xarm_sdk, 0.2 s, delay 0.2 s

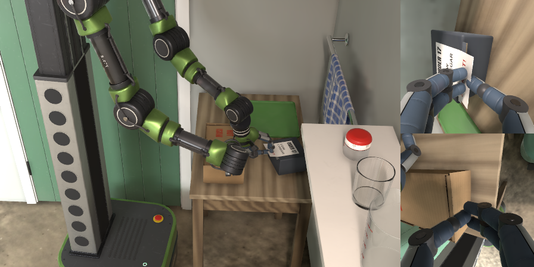R 500 -163 121, -5 42 -90, 18 -89 -43, 0, tips 0 -4 144, 12 4 146, -12 6 146. L 621 -4 85, 69 29 -66, -61 -26 -75, 0, tips 0 8 145, 12 -8 146, -12 -8 147. Base. Camera 608 -1561 1357, -12 78 -61, 99 15 0
right.set_servo_cartesian([499.7, -163.2, 120.6, -154.8, -2.0, 10.4])
right.set_gripper_position(0)
right.move_thumb(0.0, -3.9, 143.7)
right.move_index(11.5, 4.0, 146.2)
right.move_middle(-11.5, 5.5, 145.7)
left.set_servo_cartesian([621.3, -3.9, 85.3, -131.7, 0.2, -66.9])
left.set_gripper_position(0)
left.move_thumb(0.0, 7.5, 145.0)
left.move_index(11.5, -8.4, 146.1)
left.move_middle(-11.5, -8.4, 146.9)
base.move(0.0, 0.0, 0.0)

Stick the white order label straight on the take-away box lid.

right.set_servo_cartesian([499.8, -163.4, 120.5, -154.8, -2.0, 10.4])
right.move_thumb(0.0, -2.8, 144.2)
right.move_index(11.5, 2.8, 145.6)
right.move_middle(-11.5, 6.1, 146.1)
left.set_servo_cartesian([620.4, -3.9, 87.3, -131.9, 0.2, -67.0])
left.set_gripper_position(2)
left.move_thumb(0.0, -1.5, 140.9)
left.move_index(11.5, -2.1, 142.8)
left.move_middle(-11.5, 2.6, 141.9)
base.move(-0.1, -0.1, 0.0)
